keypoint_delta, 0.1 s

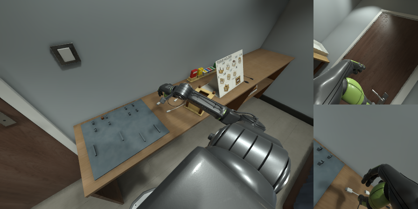R 40 488 553, -9 94 32, -53 -32 79, 27, tips 15 26 124, 24 68 125, 6 68 126, -10 40 66, -21 39 59. L -486 245 -182, -24 0 97, 92 33 23, 96, tips 15 12 123, 21 -106 124, 4 -106 125, -13 -107 122, -28 -104 102. Base. Head -40 45. Camera 633, 0 71 70, 100 0 0

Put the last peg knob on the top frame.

R452505488489498507494498499t500500500i501500500m500500500r500500500l500500500 L499500500501500500501501500 E500500
